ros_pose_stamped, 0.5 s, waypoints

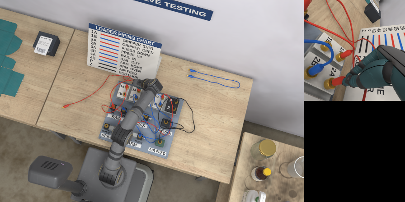R 565 14 98, 9 -2 -100, 24 97 0, 0, tips 15 33 106, 14 45 106, 6 37 56. Base. Camera -35 -222 1957, 28 7 -96, 30 -95 2
pose: {position: {x: 0.5648, y: 0.0137, z: 0.0983}, orientation: {x: 0.123, y: 0.991, z: -0.003, w: 0.045}}
gripper: {position: 0.0000}
thumb: {thumb_x: 0.0147, thumb_y: 0.0330, thumb_z: 0.1059}
index: {index_x: 0.0141, index_y: 0.0454, index_z: 0.1061}
middle: {middle_x: 0.0056, middle_y: 0.0371, middle_z: 0.0560}
base: {forward: 0.0000, left: 0.0000, turn_left: 0.000}

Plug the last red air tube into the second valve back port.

pose: {position: {x: 0.5644, y: 0.0134, z: 0.0818}, orientation: {x: 0.123, y: 0.991, z: -0.004, w: 0.044}}
thumb: {thumb_x: 0.0133, thumb_y: 0.0431, thumb_z: 0.1027}
index: {index_x: 0.0155, index_y: 0.0355, index_z: 0.1031}
middle: {middle_x: 0.0056, middle_y: 0.0371, middle_z: 0.0563}
base: {forward: 0.0001, left: 0.0001, turn_left: 0.000}
